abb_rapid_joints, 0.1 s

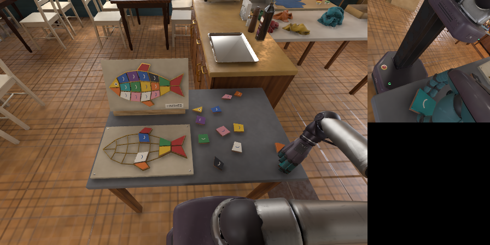R joints 92 73 69 87 -47 99 -140, 290 -320 21, 0 0 -100, -60 80 0, 41, tips 15 19 124, 24 75 126, 6 74 125, -9 41 66, -21 39 59. Torso joints 624. Base. Head -3 52. Camera 16 147 704, 62 -3 -79, -5 -100 0
MoveAbsJ [92.5,72.9,69.1,87.3,-47.0,99.5,-140.5], vmax, fine, tool0;
g_MoveTo 40.8;
Set_thumb [14.8,18.8,124.5];
Set_index [23.8,74.9,125.6];
Set_middle [5.8,74.3,125.2];
Set_ring [-9.5,40.5,66.0];
Set_little [-21.0,39.0,59.5];
Set_torso [624.5];
Set_base [0.0,0.0,0.0];
Set_head [-2.8,51.7];

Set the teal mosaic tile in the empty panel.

MoveAbsJ [92.2,73.2,68.8,87.2,-47.1,99.2,-140.3], vmax, fine, tool0;
g_MoveTo 22.4;
Set_thumb [14.8,22.7,124.5];
Set_index [23.8,68.9,125.7];
Set_middle [6.3,69.3,125.2];
Set_little [-20.7,39.0,59.6];
Set_base [0.0,-0.1,0.0];
Set_head [-3.0,51.7];
